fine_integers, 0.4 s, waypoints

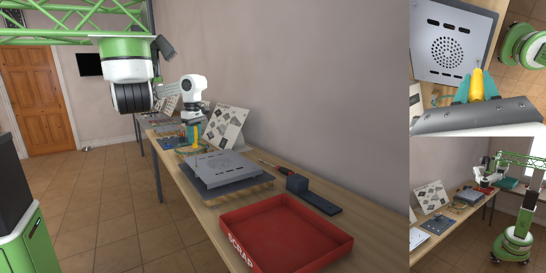R 557 103 225, -1 1 -100, -91 -41 0, 27. Base. Camera 290 -669 479, 36 89 -29, 92 -39 -5
55683,10265,22497,-26326,17004,246,2665,0,0,0

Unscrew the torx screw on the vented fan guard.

55689,10274,22766,-25867,17681,237,125,0,0,0
